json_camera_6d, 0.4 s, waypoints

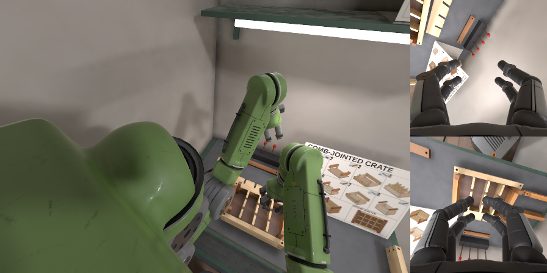R 239 240 584, 1 71 70, -98 -14 16, 15, tips 19 -15 147, 18 15 147, -18 15 146, -18 -15 146. L 241 -39 621, 37 29 88, -17 -91 37, 69, tips 18 42 146, 18 -43 146, -18 -42 147, -18 42 147. Base. Head 56 44. Camera 807, 0 -72 -69
{"right": {"position": [0.239, 0.240, 0.584], "rotation": [-0.211, 0.684, -0.698, -0.977, -0.143, 0.156], "gripper": 0.015, "thumb": [0.019, -0.015, 0.147], "index": [0.018, 0.015, 0.147], "middle": [-0.018, 0.015, 0.146], "ring": [-0.018, -0.015, 0.146]}, "left": {"position": [0.241, -0.039, 0.621], "rotation": [-0.911, 0.290, 0.292, -0.170, -0.911, 0.375], "gripper": 0.069, "thumb": [0.018, 0.042, 0.146], "index": [0.018, -0.043, 0.146], "middle": [-0.018, -0.042, 0.147], "ring": [-0.018, 0.042, 0.147]}, "base": [0.000, 0.000, 0.000], "head": [0.980, 0.766]}

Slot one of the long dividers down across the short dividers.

{"right": {"position": [0.239, 0.240, 0.584], "rotation": [-0.211, 0.685, -0.697, -0.977, -0.143, 0.156], "gripper": 0.014, "thumb": [0.019, -0.015, 0.147], "index": [0.018, 0.016, 0.146], "middle": [-0.018, 0.015, 0.146], "ring": [-0.018, -0.015, 0.146]}, "left": {"position": [0.241, -0.039, 0.622], "rotation": [-0.912, 0.290, 0.291, -0.170, -0.911, 0.375], "gripper": 0.069, "thumb": [0.018, 0.042, 0.147], "index": [0.018, -0.042, 0.146], "middle": [-0.018, -0.043, 0.147], "ring": [-0.018, 0.043, 0.147]}, "base": [0.006, -0.008, 0.089], "head": [0.980, 0.766]}
